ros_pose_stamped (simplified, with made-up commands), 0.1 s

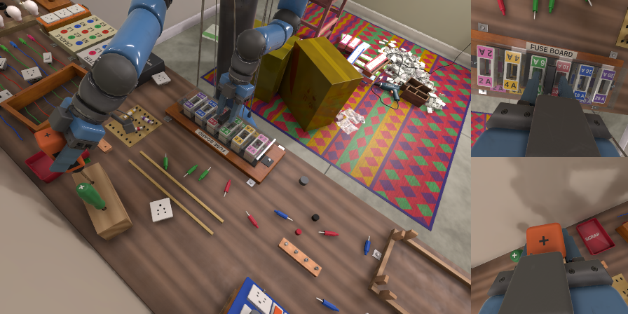R 796 -259 1067, 55 -54 -64, -70 -71 0, 46. L 485 59 951, 29 -17 -94, -49 -87 0, 40. Base. Camera 1002 107 1529, -53 1 -85, -16 98 11
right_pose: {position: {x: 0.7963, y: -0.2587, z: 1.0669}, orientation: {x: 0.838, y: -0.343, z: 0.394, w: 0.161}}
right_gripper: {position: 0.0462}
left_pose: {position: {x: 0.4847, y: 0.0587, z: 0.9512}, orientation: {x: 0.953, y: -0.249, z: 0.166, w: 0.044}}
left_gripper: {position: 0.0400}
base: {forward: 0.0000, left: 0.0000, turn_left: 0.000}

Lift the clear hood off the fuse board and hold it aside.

right_pose: {position: {x: 0.7956, y: -0.2586, z: 1.0562}, orientation: {x: 0.837, y: -0.343, z: 0.394, w: 0.160}}
right_gripper: {position: 0.0362}
left_pose: {position: {x: 0.4836, y: 0.0587, z: 0.9506}, orientation: {x: 0.953, y: -0.249, z: 0.167, w: 0.044}}
left_gripper: {position: 0.0011}
base: {forward: -0.0001, left: 0.0000, turn_left: 0.000}
